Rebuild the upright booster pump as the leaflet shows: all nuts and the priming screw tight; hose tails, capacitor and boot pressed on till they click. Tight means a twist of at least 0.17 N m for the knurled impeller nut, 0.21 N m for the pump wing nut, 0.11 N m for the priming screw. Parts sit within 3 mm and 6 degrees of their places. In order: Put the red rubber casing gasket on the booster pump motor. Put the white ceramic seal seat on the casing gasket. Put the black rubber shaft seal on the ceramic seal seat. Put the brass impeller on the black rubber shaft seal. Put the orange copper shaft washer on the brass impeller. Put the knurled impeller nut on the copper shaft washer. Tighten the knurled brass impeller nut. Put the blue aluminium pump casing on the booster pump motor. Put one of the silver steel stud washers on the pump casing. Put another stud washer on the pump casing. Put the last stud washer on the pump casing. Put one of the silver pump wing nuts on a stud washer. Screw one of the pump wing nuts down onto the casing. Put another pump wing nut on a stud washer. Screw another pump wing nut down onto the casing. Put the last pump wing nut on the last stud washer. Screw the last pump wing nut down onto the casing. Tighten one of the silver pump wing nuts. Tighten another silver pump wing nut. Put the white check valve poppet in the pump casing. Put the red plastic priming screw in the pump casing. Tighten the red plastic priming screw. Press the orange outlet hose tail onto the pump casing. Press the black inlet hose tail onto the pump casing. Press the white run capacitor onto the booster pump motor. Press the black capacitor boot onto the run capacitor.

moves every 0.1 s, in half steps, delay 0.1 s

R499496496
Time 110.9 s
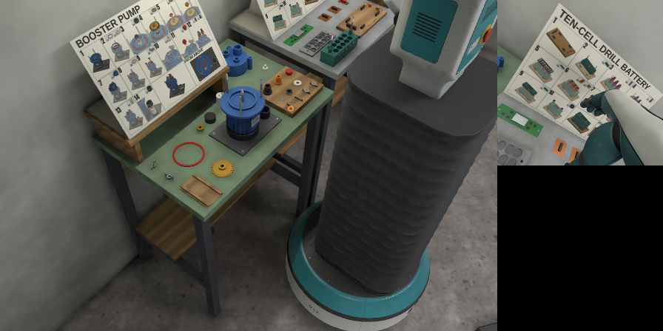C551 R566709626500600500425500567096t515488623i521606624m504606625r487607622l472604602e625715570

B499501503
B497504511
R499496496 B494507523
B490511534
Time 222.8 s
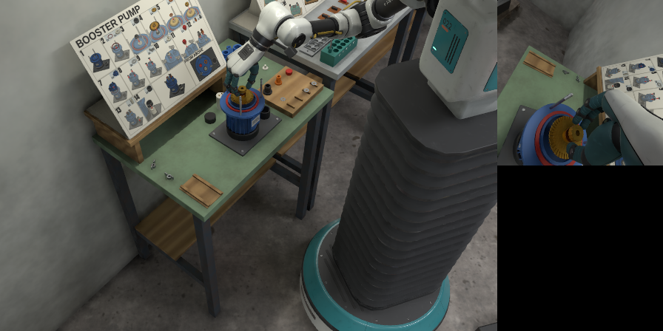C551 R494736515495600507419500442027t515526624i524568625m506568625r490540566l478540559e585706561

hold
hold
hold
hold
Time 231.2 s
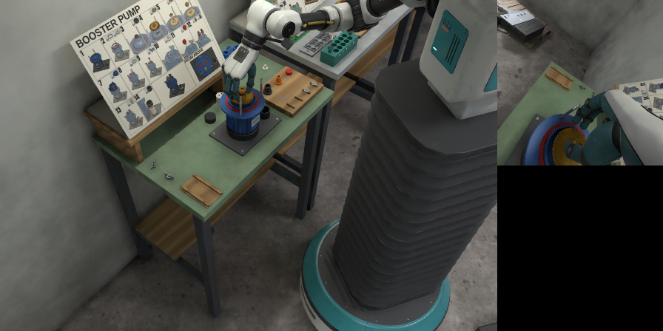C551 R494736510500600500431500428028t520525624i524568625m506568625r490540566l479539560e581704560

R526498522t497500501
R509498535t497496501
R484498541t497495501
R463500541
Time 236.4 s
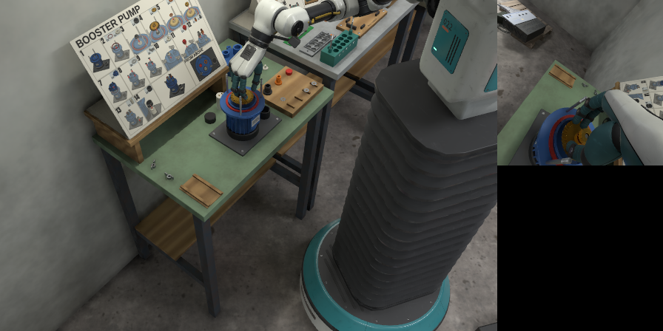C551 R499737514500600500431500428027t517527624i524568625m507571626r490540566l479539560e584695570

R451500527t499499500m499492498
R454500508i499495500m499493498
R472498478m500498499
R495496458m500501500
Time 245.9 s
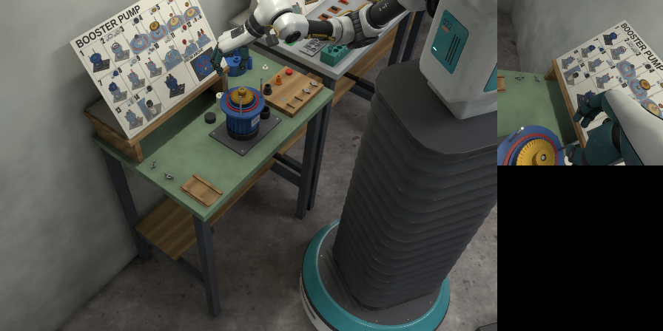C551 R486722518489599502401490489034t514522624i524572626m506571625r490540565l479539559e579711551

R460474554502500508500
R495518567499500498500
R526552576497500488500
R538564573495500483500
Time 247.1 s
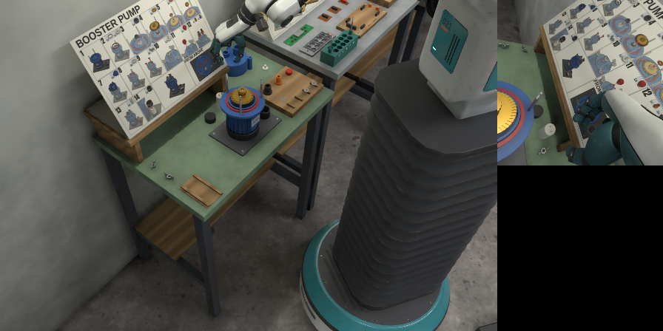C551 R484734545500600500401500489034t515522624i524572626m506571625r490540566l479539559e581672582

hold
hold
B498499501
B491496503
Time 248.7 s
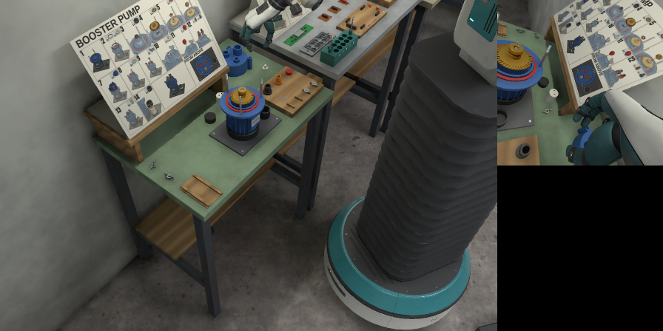C551 R507733562500600500402500480034t515522624i524572626m506571625r490540566l479539559e600673607

hold
hold
hold
hold
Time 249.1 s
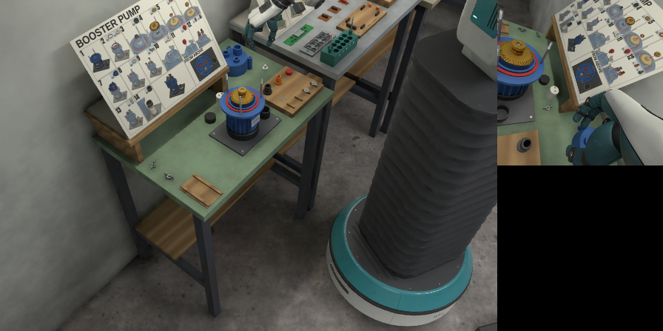C551 R508733563500600500402500480034t515522624i524572626m506571625r490540566l479539559e601673609

hold
hold
hold
hold
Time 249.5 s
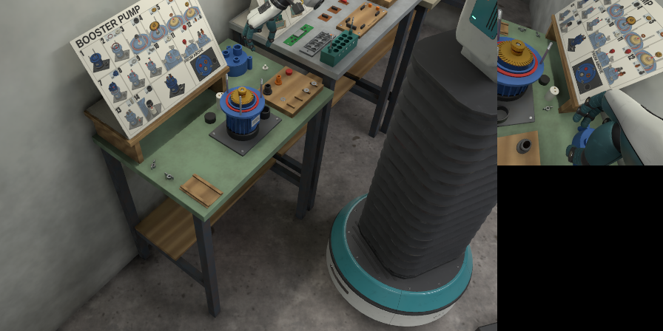C551 R508734563500600500402500480034t515522624i524572626m506571625r490540566l479539559e601672609

hold
hold
Rt500492501i500511500m501505500r500500502
Rt500472500i499530496m500521499r499503518l501497507
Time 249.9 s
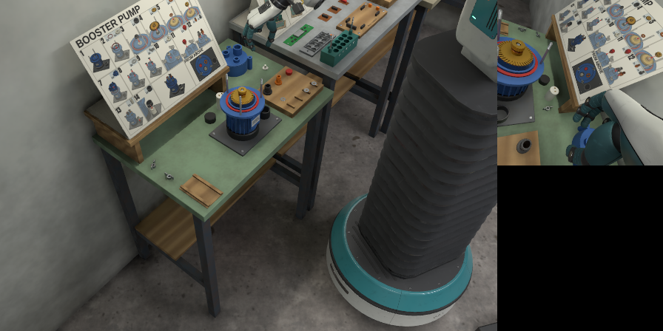C551 R508734563500600500402500480034t515522624i524572626m506571625r490540566l479539559e601672609

Rt500455492i498547488m499539494r496527543l499508531
Rt501454483i497543483m498545487r494567543l494544544
Rt500469482i498525487m498536484r495580520l489581520
Rt498485489i499512491m499520489r501556498l489573494
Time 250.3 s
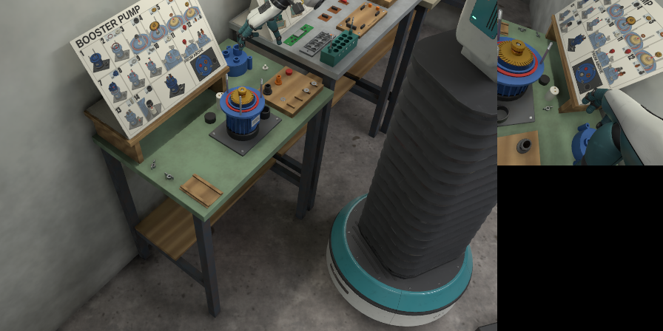C551 R508734563500600500402500480096t515479619i522618615m505609620r486567610l477549594e601672609

Rt500494494m499509494l497538482
Rt501498498i500503498m500503498r503512493l502510491
R498498500t501504504i500494506m500493506r501498504l504492507
R491498510t500511509i500488510m500488510r500492508
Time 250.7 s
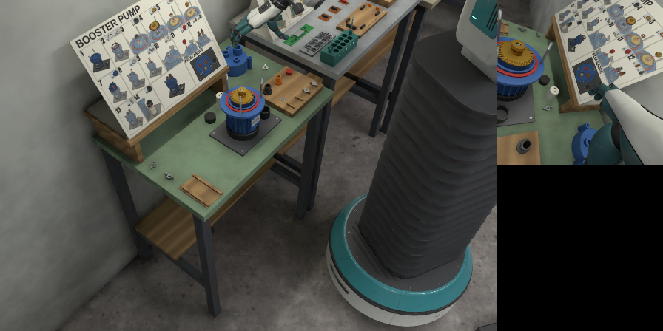C551 R508734563500600500402500480096t515464607i521630607m504630609r487625608l469621589e601672609

R480504524502502502500t500512509i500488510m500488510l501491508
R466522542505502503500t500510506i500488508m500489507r500493505
R454544554507502503500t500506504i500494504m500494504r500495503
R446560564t500504502i500495503m500496502r500496503
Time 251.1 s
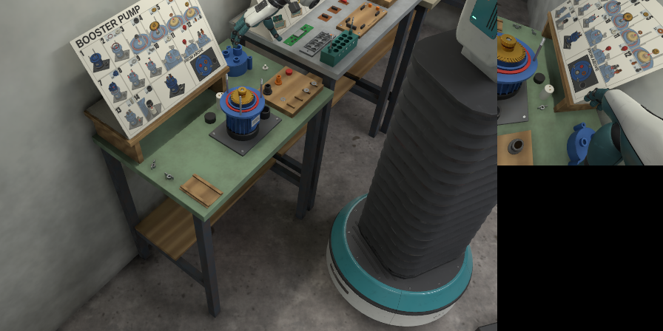C551 R504735567499600501402499480096t515476617i521616618m504616620r487617616l472611598e601677607

R442566566504496501500t500504502
R441568571500492500500t500501500i500496502m500497501
R443568570498490500500t500510502i500491503m500494501
R448562563498490498500t500499500i500501500m500501500
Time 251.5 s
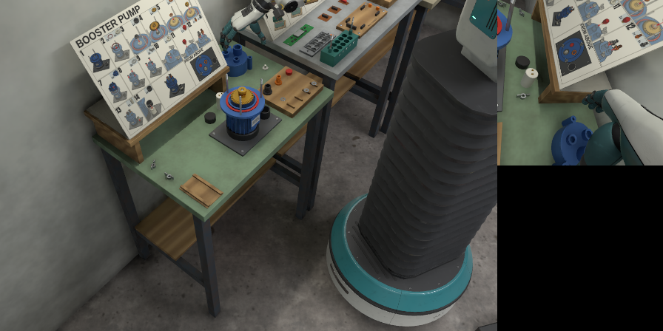C551 R494748581499600503402500478096t515482619i521611621m504612622r488613618l472610598e597693595

R458556552498490498500t500498500m500502500
R473544533498492500500i500505498
R488534516m500501500
R497518507500498502500
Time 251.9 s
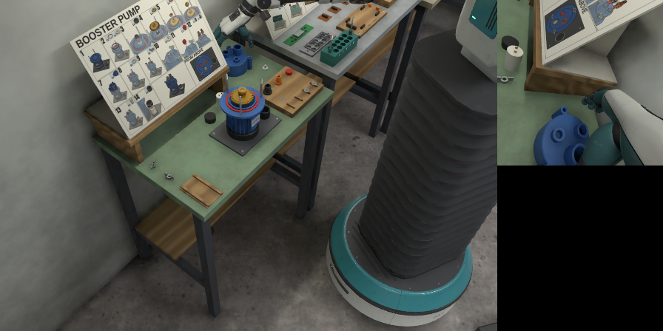C551 R486758590501600500404501472096t515482620i521611622m504612622r488613619l472610598e585696583

hold
hold
R504494497
hold
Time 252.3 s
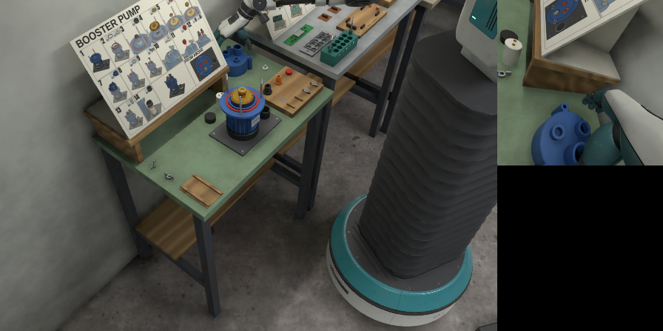C551 R484762592500600500404500471096t515482620i521612621m504612622r488613619l472610598e583696581

hold
R504504499
R506520501
R508532501
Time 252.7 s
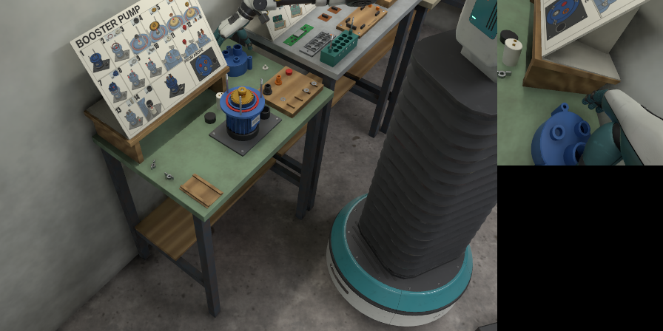C551 R484762592500600500404500471096t515482620i521612621m504612622r488613619l472610598e583697581

R508538499500502500500
R506534499
R504526497
R504510497
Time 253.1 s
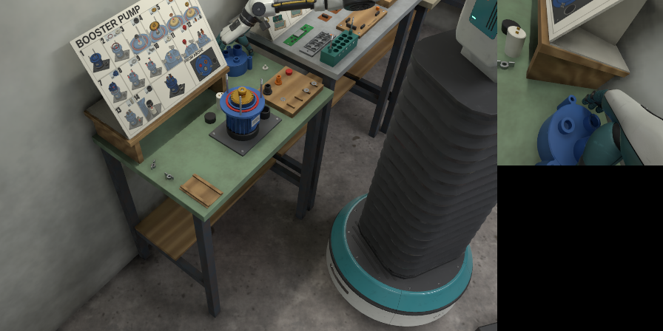C551 R485770592500600500404500472096t515482620i521612621m504612622r488613619l472610598e581698577

hold
hold
R504496499
hold
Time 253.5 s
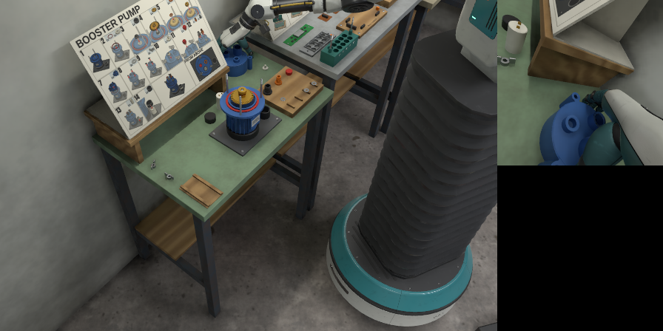C551 R485772592500600500404500472096t515482620i521612621m504612622r488613619l472610598e580698576

hold
Rt500505503i500495503m500494503r500494503l500492505
Rt500506503
Rt500506503i500493503m500494502r500494502
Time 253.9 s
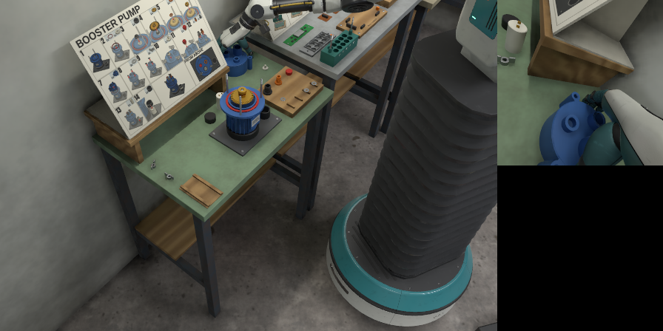C551 R485772592500600500404500472096t515482620i521611622m504611623r488611619l472608600e580698576

Ri500498501m500495501r500495501l500499501
Rt500502500m500495500r500494500
Rm500495500r500495500
Rm500495500r500495500l501498501
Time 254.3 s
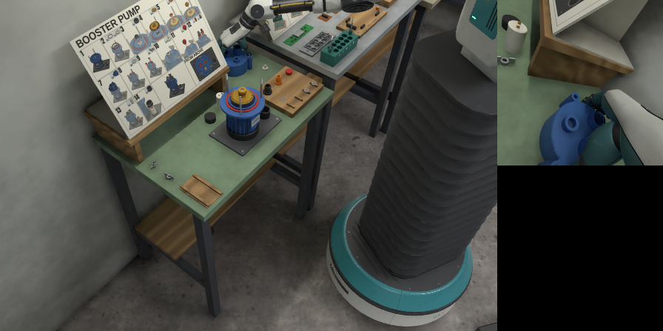C551 R485772592500600500404500472096t515486622i521609623m504603625r488603622l471603603e580698576

Rt500498500m500495500r500495500l501497502
Rm500499500r500495500
Rt500515503i499489503m500496500r500499500l500497502
Rt501534504i499481505m500492500r500501500
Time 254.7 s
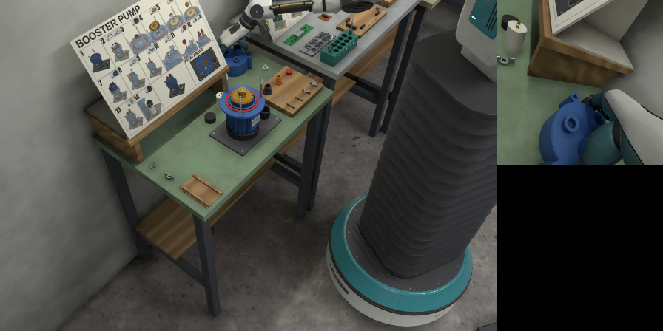C551 R485772592500600500404500472096t515484622i521609623m504600625r488596621l473599605e580698576

Rt501545502i499477505m500487500
Rt500539502i499480504
Ri499477505m501484500
Rt501535501i498476505m501483500
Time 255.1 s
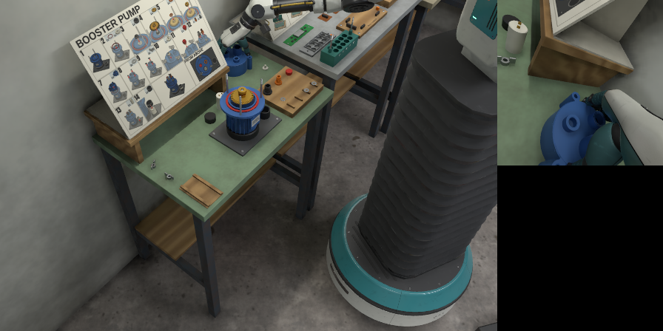C551 R485772592500600500404500472094t515494624i522605624m503601625r488597621l472598606e580698576

hold
hold
R502480498
R504460497500504498500
R511434492502512500500
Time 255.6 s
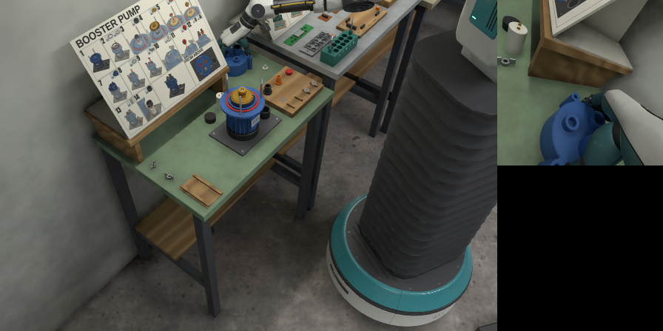C551 R485771592500600500404500472094t515494624i522606624m503600625r488597621l472598606e581698577

R522418486502520500500
R531406479500526500500
R533402478500530500500
R532402474498532500500
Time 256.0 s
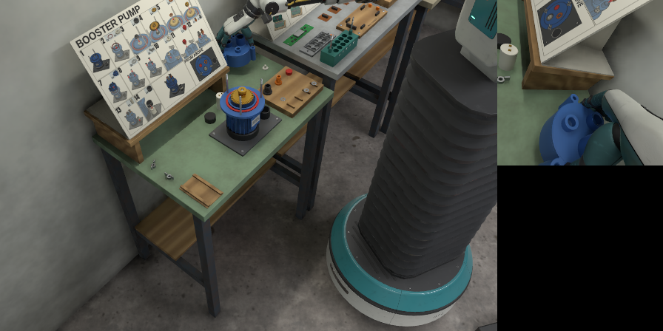C551 R488759590500600501402501482093t515494624i522603625m502600625r488597621l472598606e591698587

R530404475498534500500i497480504m503484500
R530404475498536500500
R531406477500538500500
R532406474500538500500
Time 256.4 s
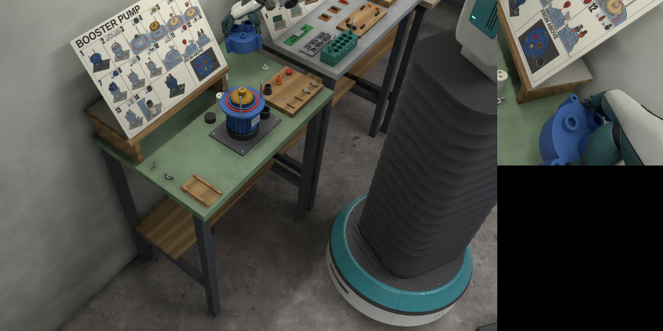C551 R495740586500600500400500508093t515493624i522604625m503600626r488597621l472598606e599688600

R532406474500540498500
R529410465500540498500
R525414457500542500500
R518430450500538500500
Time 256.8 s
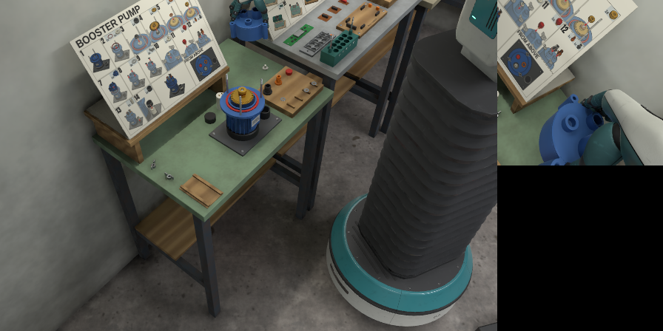C551 R500724580500600500406500533093t515493624i522604625m503600626r488597621l472598606e598671608

R510446448500534500500
R505460442500528498500
R500466435500530498500
R496474428500532498500
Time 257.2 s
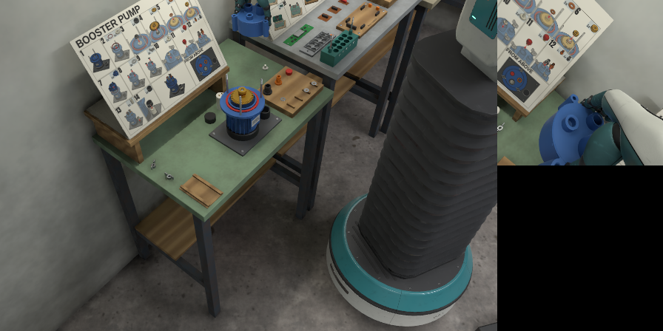C551 R502714571499600501415499553093t515493624i522604625m503600626r488597621l472598606e593692594

R493482418500534498500
R491490408500536498500
R490494400500538498500
R487496399500538498500
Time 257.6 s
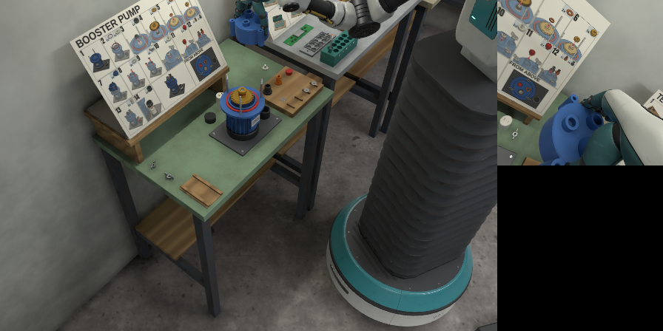C551 R501712556499600500430500571093t515493624i522604625m503600626r488597621l472598606e583709561

R487494399502536498500t500536501i496480504m503483500
R488492401502536500500
R488492401500534500500
R488492403500534500500
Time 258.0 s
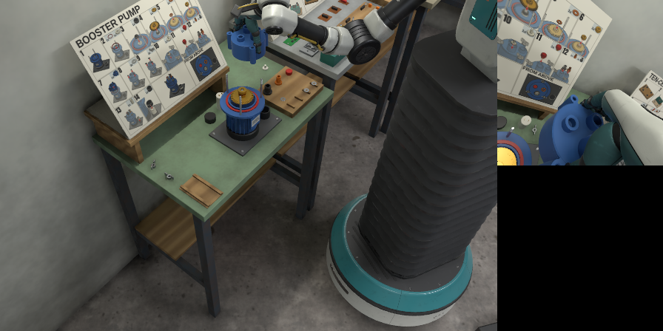C551 R498712537500600501450500586093t515493624i522603625m503599626r488597621l472598606e577708531

R488494405500530500500
R489496409500528500500
R491500422498522500500
R495510446498516500500
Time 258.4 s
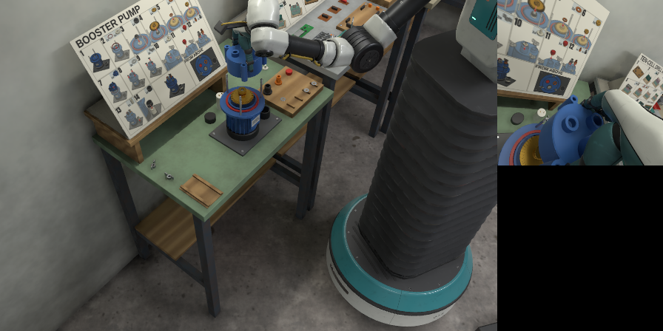C551 R495712519500600501468500595093t515493624i522603625m503599626r488597621l472598606e573701513

R499514470500508500500
R502510488500504500500
hold
Ri496482503m504484499
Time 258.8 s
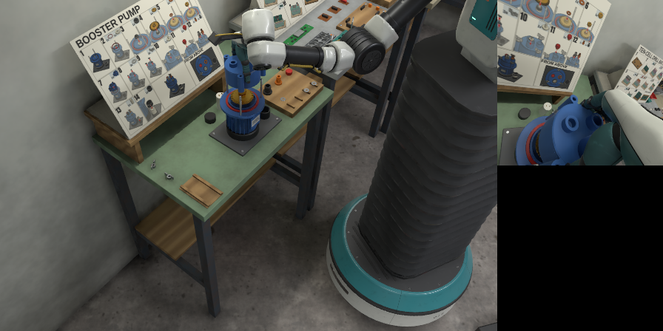C551 R494715514501600500474500596093t515493624i522603625m503599626r488597621l472598606e573697507

hold
hold
hold
R502498500505498503500t503533496i502484498m497487498r500494501l500493503
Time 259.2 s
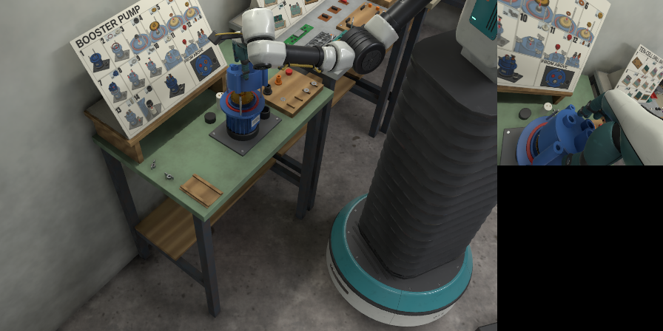C551 R494715514500600500474500596052t514519626i518584629m507587626r488598621l472598606e573697507

R502504500509498507500t504530487i502475491m498477496r500494501l500482504
R502496500500500500500t499495500i502515497m498497500r500496500l500487503
Rt498491503i501519499m499497501r500497499l501497500
R502490500t498486506i501507501m499499502r500497499l500497500
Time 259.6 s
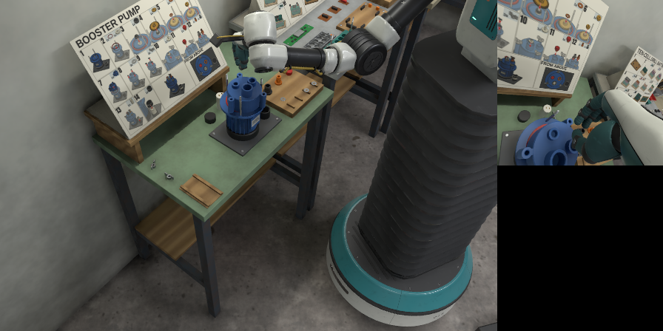C551 R494715514499600502473498596022t516538621i520578627m504573624r488592622l472583610e574698507

Rt500497502i500501499m500496501r500495500
Rt500501500i500497499m500495500r500495500l500495500
Rt500504500i500494500m500495500r500495500l500496500
Ri500495500m500495500r500495500l500496500
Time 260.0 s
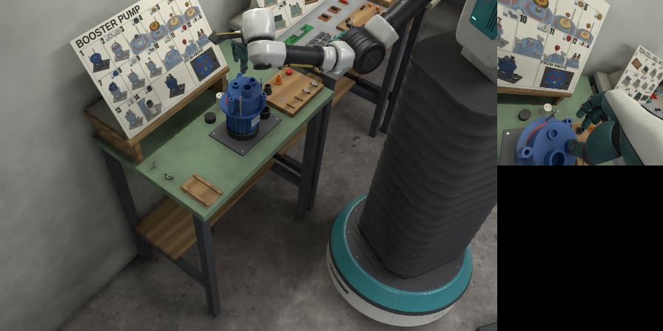C551 R494715514500600501473499596029t515532625i521582625m504569625r488586621l472579609e573697507

Ri500495500m500495500r500495500l500496500
Rt500503500i500494500m500495500r500495500l500496500
Rt500503500m500495500r500495500l500496500
Rt500504500i500494500m500495500r500495500l500496500
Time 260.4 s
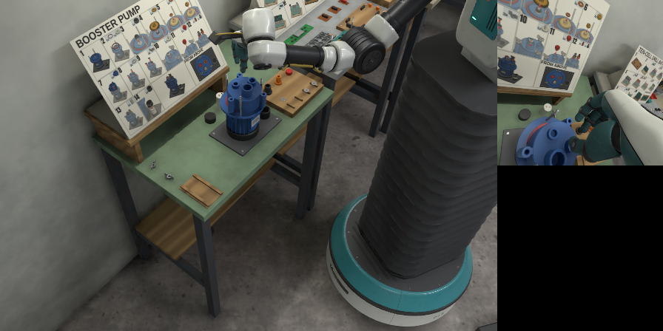C551 R494715514500600501473499596017t515536625i521573626m504563625r488580621l472574609e573697507

Rt500504500i500494500m500495500r500495500l500495500
Rt500504500i500494500m500495500r500495500l500495500
Rt500504500i500494500m500495500r500495500l500495500
Rt500502500i500492500m500497500r500493500l500492500
